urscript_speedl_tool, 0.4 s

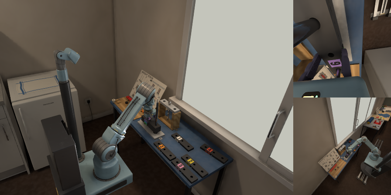R 45 1016 1363, 3 100 2, -84 3 -54, 55. Base. Camera 1108, 2 50 86, 100 -3 0

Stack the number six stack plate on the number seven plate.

speedl(in_tool([-0.001, 0.008, 0.010, -0.02, 0.00, 0.00]), a=5)
rq_move(25)
set_base([0.000, 0.000, 0.000])
